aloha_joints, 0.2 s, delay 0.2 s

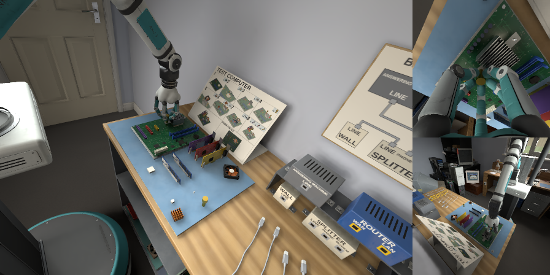R joints -9 39 101 0 41 111, 598 88 77, 0 0 -100, -20 -98 0, 22, tips 0 -20 146, 17 -6 146, 11 14 145, -11 15 147, -18 -6 146. Torso joints 672. Base. Camera 206 -556 581, 57 54 -62, 77 -62 17
[-0.159, 0.672, 1.757, 0.004, 0.715, 1.933, 0.14, 0.000, -0.020, 0.146, 0.017, -0.006, 0.146, 0.011, 0.014, 0.145, -0.011, 0.015, 0.147, -0.018, -0.006, 0.146, 0.672, 0.000, 0.000, 0.000]

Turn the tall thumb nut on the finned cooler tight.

[-0.160, 0.671, 1.760, 0.003, 0.708, 1.073, 0.15, 0.000, -0.019, 0.147, 0.019, -0.006, 0.147, 0.012, 0.016, 0.146, -0.012, 0.016, 0.146, -0.018, -0.006, 0.146, 0.672, 0.000, 0.000, 0.000]
